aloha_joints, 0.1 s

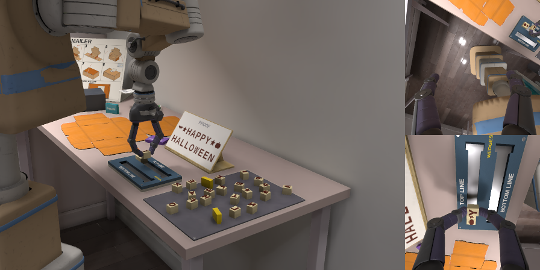R joints 83 11 -109 80 -69 -4 8, 396 -143 49, 0 0 -100, -88 48 0, 16, tips 0 -16 145, 0 17 146. L joints 134 31 -93 126 -83 41 -84, 282 204 368, 0 0 -100, 0 -100 0, 126, tips 0 75 146, 0 -74 147. Torso joints 567. Base. Camera -636 -821 515, 85 41 -32, 44 -90 1
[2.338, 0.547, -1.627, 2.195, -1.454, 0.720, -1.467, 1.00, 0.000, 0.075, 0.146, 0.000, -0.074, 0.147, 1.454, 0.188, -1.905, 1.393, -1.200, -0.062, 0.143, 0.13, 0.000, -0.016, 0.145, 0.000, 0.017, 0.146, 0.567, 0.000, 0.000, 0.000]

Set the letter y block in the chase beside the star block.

[2.338, 0.547, -1.628, 2.194, -1.454, 0.720, -1.468, 1.00, 0.000, 0.075, 0.146, 0.000, -0.074, 0.147, 1.447, 0.183, -1.908, 1.380, -1.194, -0.065, 0.140, 0.01, 0.000, 0.008, 0.133, 0.000, -0.018, 0.127, 0.567, 0.000, 0.000, 0.000]
